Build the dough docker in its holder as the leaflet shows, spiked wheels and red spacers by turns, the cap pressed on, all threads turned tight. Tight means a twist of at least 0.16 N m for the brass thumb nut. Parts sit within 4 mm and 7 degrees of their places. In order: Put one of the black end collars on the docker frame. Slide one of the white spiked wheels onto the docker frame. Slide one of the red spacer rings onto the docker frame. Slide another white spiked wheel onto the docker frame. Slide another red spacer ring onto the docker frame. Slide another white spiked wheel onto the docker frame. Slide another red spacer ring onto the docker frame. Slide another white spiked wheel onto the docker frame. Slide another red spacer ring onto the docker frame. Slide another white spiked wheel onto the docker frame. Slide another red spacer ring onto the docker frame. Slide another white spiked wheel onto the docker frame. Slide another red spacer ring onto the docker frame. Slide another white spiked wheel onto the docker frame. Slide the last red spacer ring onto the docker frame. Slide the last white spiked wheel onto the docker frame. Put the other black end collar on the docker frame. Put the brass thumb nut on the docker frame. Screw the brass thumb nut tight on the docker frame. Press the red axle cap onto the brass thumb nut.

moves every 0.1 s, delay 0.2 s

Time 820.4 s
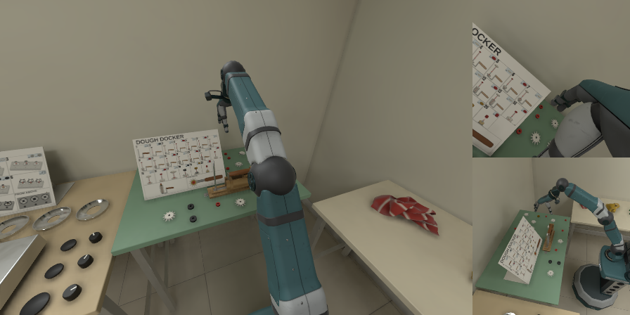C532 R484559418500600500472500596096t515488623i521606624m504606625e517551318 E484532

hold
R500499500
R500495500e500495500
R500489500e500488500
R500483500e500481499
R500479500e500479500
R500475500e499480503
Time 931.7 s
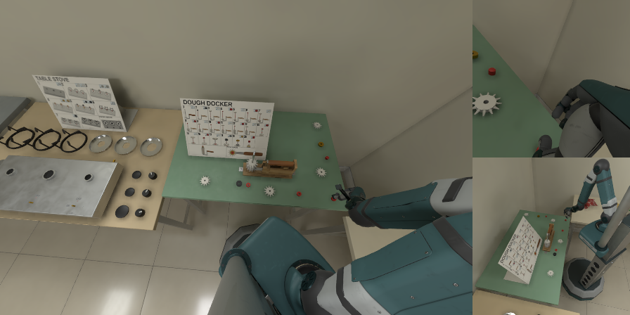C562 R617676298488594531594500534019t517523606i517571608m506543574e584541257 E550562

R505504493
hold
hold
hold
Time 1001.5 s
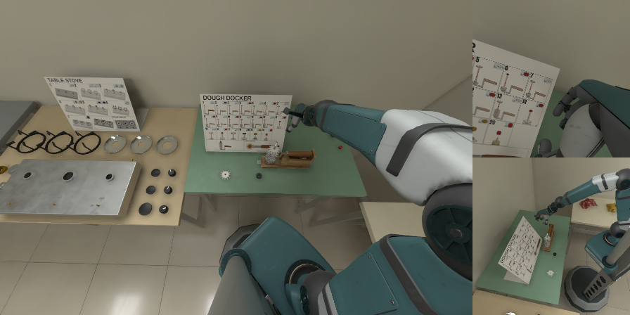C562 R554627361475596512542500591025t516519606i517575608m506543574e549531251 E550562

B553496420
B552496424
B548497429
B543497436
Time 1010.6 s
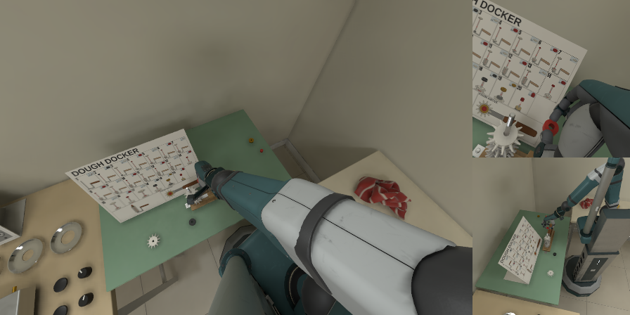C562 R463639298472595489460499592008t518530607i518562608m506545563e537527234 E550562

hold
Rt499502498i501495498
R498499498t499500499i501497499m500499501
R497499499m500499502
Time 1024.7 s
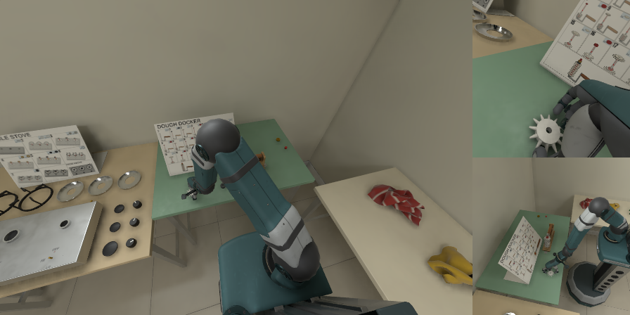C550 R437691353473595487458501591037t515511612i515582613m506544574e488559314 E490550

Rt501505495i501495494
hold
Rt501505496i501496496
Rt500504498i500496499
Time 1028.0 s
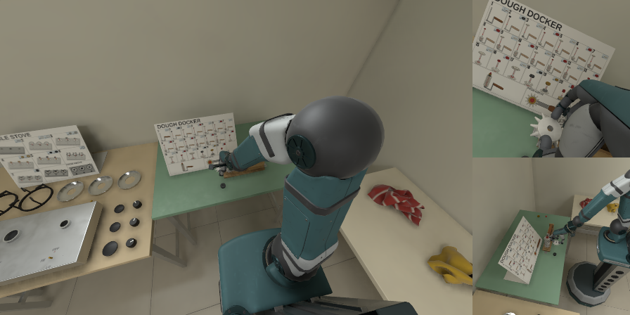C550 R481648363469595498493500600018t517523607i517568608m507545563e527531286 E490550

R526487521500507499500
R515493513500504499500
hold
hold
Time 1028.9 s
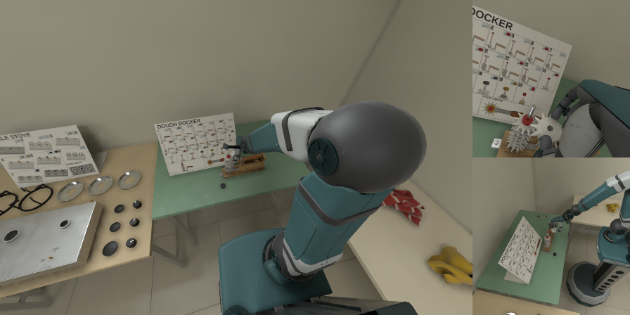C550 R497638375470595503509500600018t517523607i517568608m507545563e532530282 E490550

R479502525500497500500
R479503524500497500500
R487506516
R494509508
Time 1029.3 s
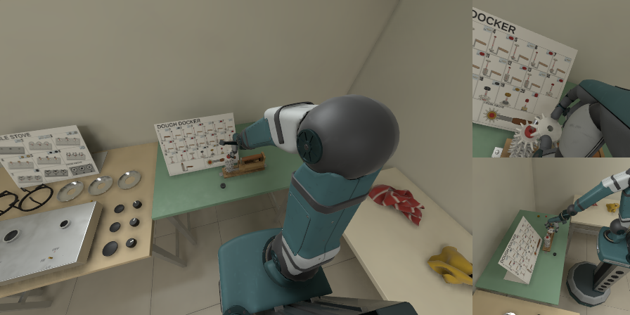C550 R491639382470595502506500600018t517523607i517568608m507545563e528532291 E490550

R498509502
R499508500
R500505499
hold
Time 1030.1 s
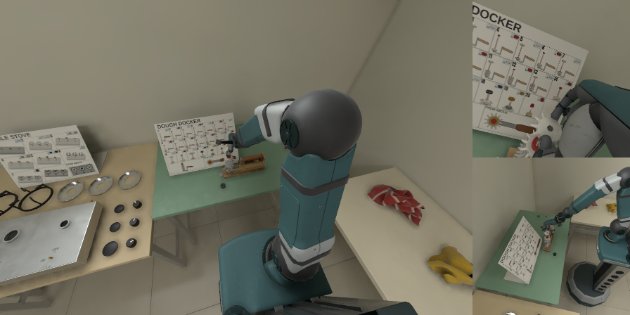C550 R488643386470595502505500600018t517523607i517568608m507545563e527533295 E490550

R501513500t499507498i502491496
R501506500
hold
R500500500
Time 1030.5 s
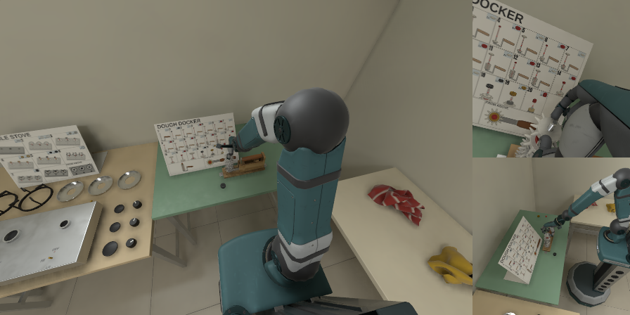C550 R488649386470595501505500600018t517523607i517568608m507545563e525535300 E490550

hold
R500501500
R500504500
R499507500
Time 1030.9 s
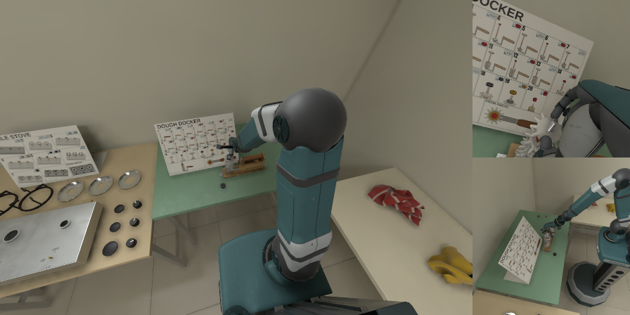C550 R488650386470595501505500600018t517523607i518568608m507545563e525535300 E490550

R499508500
R500508500t500505498i501493497
Rt500502499i500498499
Rt500499500i500501500
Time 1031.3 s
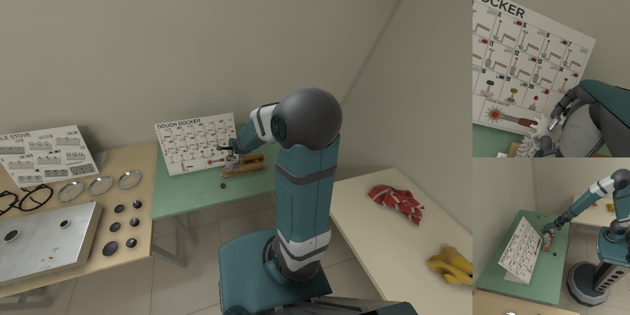C550 R488652386470595501505500600018t516523607i518568608m507545563e524536302 E490550

Rt500496500i500503500
R500500500t499494500i499505500
Rt500497500i499506500m500499505
Rt500499499i499503499m500498507
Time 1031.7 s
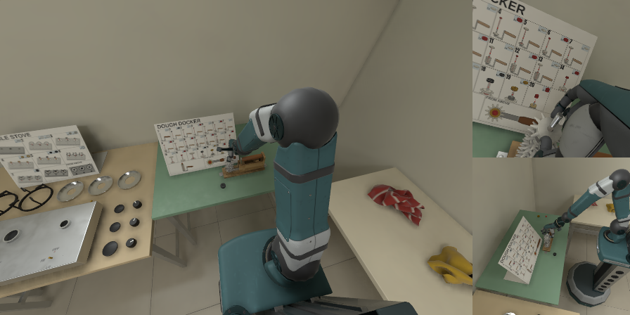C550 R488653386470595501505500600020t516522607i518569608m507545563e524536303 E490550

Rm500498507
Rm500500506
hold
Rm500501503
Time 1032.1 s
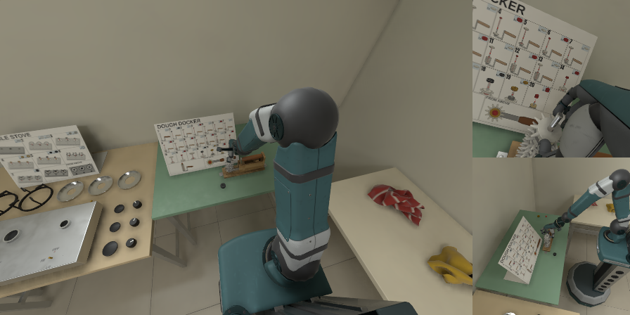C550 R488653386470595501505500600025t516519606i516574607m507543570e524536303 E490550

hold
hold
R500488500
R500476498
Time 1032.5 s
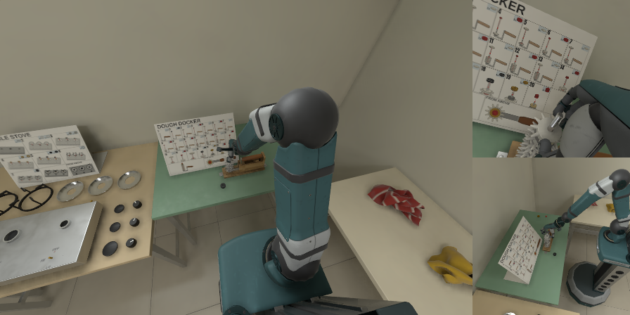C550 R488653386470595501505500600025t516519606i516574607m507544574e524536303 E490550

R499464491500498499500
R498464482500496499500
R495486467500493497500t500502500i500498500m500500499
R493515456500490496500t500501500i500500501m499500500
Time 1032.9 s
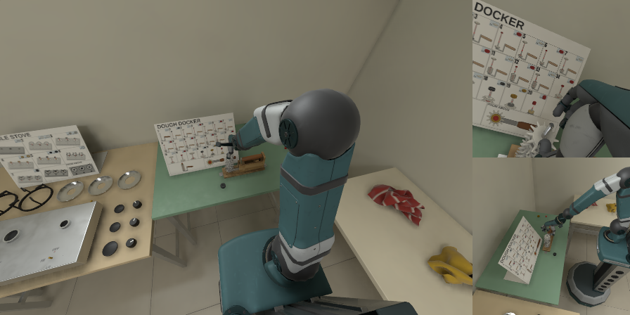C550 R488643383470596501503500600025t516519606i516574607m507544574e526533296 E490550

R492538455500489495500t500503500i500497500m500500499
R492548462500489495500t500501500i500501500m500500501
R493554469500489495500i500501500
R494557475500490496500t500499500i500501500
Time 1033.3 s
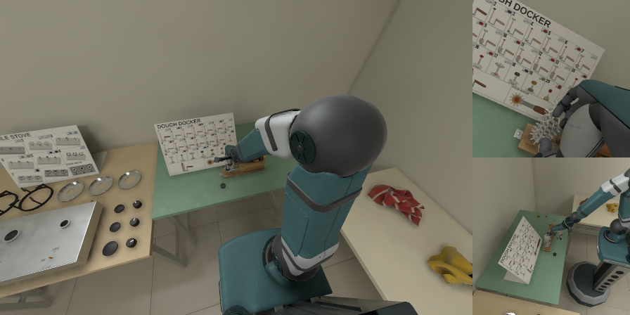C550 R486650367476597498490499599022t516521606i517572608m506544574e528531288 E490550

R496559481500494497500
R497557487500497499500
R499545493
R499531497
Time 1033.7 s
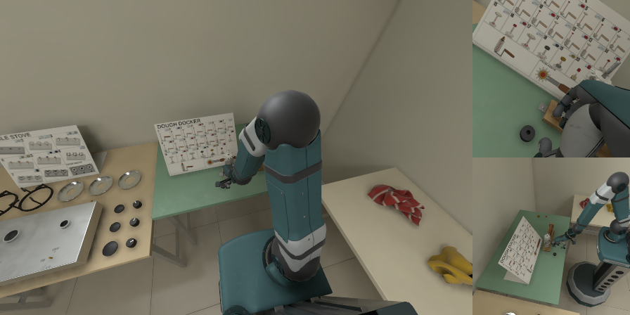C550 R484674357482598496478500598023t516520606i517574608m506544575e518538304 E490550

R500516499
hold
hold
hold
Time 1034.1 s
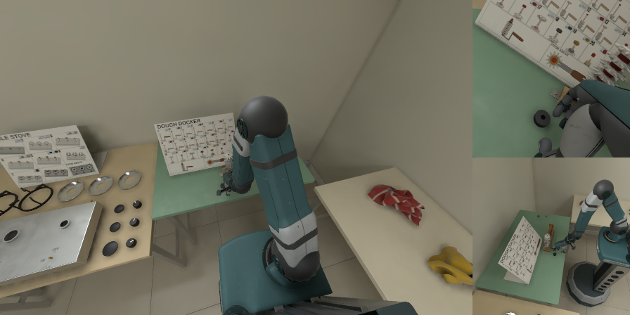C550 R484685356481598496478500598023t516520606i517574608m506544575e511547317 E490550

hold
R495505507500499500500
R490510514
R489514516
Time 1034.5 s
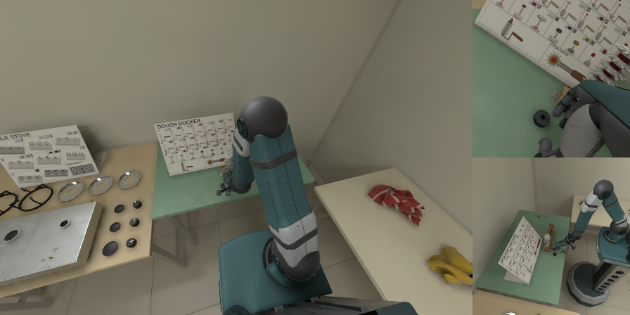C550 R484685356481598496478500598023t516520606i517574608m506544575e511547317 E490550

R491515513
R495514508
R498513504
R500508501
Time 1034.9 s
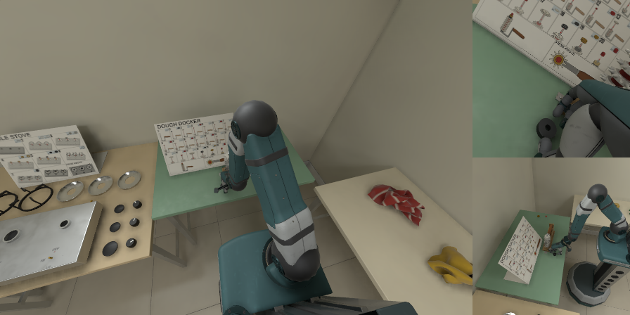C550 R480691362481598495477500597023t516520606i517574608m506544575e508552322 E490550

hold
hold
Rt501505500i501495500
hold
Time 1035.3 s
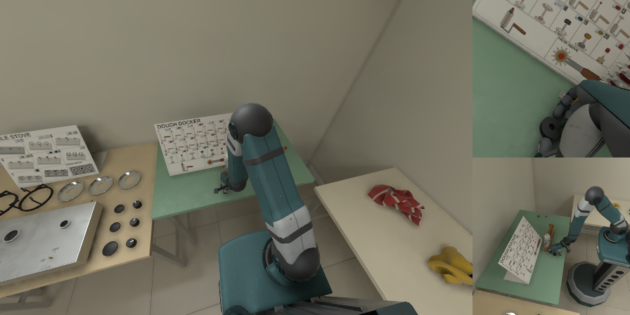C550 R480693363481598496477500597023t516520606i517573608m506544575e507556325 E490550

Ri501495500
Rt500502500i500495500
Rt500502500i500495500
Rt500498500i499500500
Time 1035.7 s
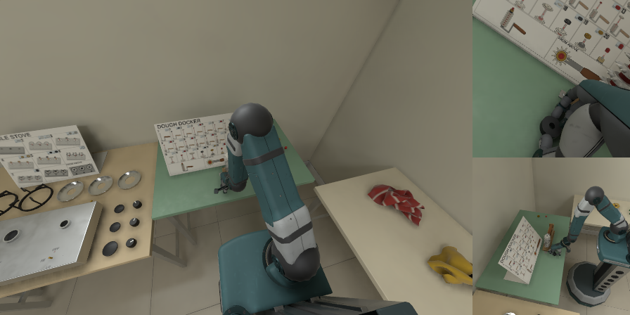C550 R480693363481598496477500597016t517525606i518567608m506544575e507556325 E490550

Rt500500499i501498499m500500499
Rt500504499i501496498m500500497
Rt500506498i501494497
Rm500500497
Rt501507498i501493498m500500497
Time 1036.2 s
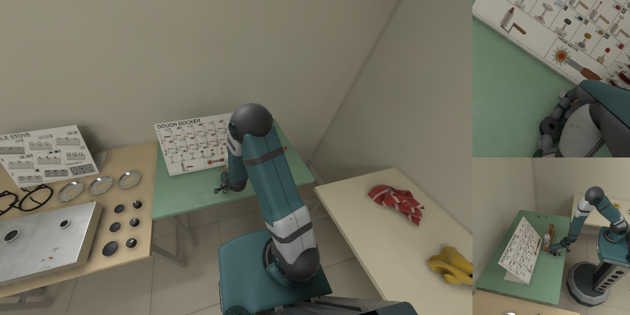C550 R480693363481598496477500597014t517525606i518565607m506544573e507556325 E490550

Rm500500497
Rt500506498i501492497m500500497
R500498500m500500497
R500489500
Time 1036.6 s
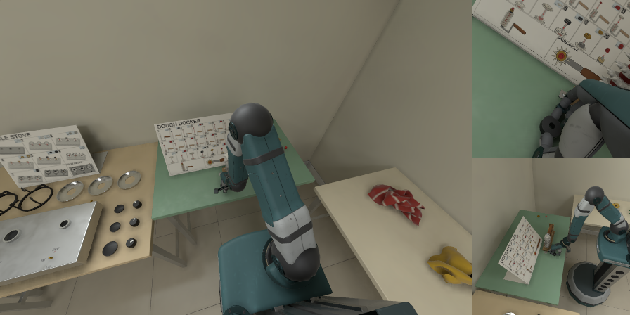C550 R480693363481598496477500597014t518526606i518566608m506544569e507556325 E490550

R500477500m500500497
R500464500
R501457500m500500497
R503455499
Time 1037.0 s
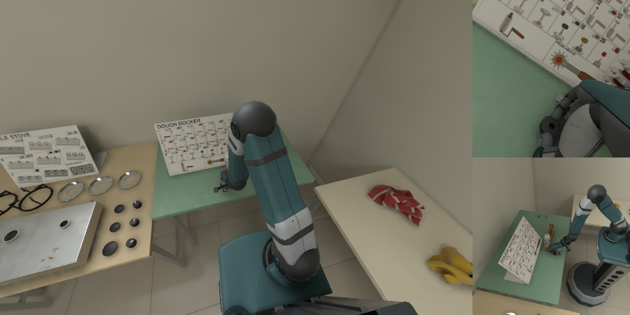C550 R480687363481598496477500597014t517526607i517566608m506544565e510549318 E490550

R504454499
R507452498500501500500
R512450498500503500500
R524452500499506500500
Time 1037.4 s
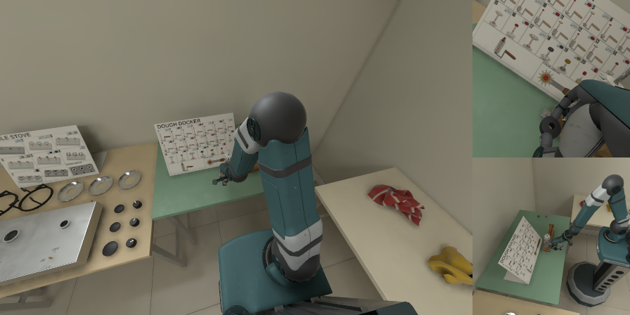C550 R481668362481598496477500597014t517526607i517566608m506544563e519537301 E490550

R533455507499509500500
R530461524500510500500
R522468539500509499500
R514477540499506499500
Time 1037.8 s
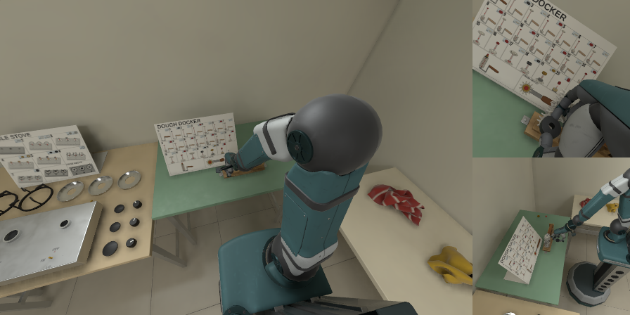C550 R491649364481598498487500599013t517526607i517566608m506544563e530530284 E490550

R509485530500504499500
R505492515
hold
hold
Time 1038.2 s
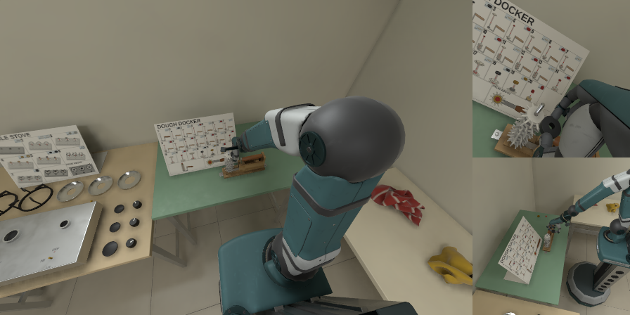C550 R495640377481598499495500600013t517526607i517566608m506544563e530531286 E490550

hold
R493501508500499500500
R485501516500498500500
R482503519500498500500
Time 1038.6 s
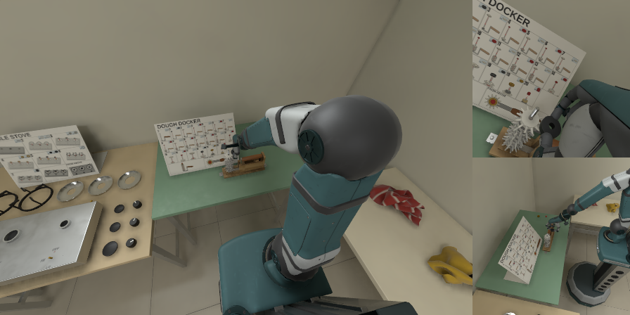C550 R495640379481598499494500600013t517526607i517566608m506544563e530531288 E490550

R484505517500498500500
R490507509
R496509503
R499509500
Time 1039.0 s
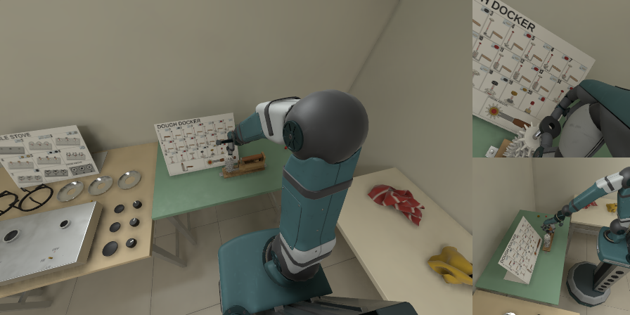C550 R489641385481598498492500600013t517526607i517566608m506544563e527533294 E490550

R500509500
R500514500
R500518500
R500516500
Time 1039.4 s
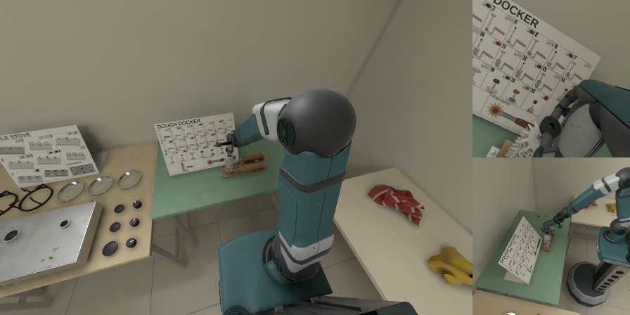C550 R488646386481598498491500600013t517526607i517566608m506544563e525534298 E490550

R500511500
R501505500
hold
R500501500
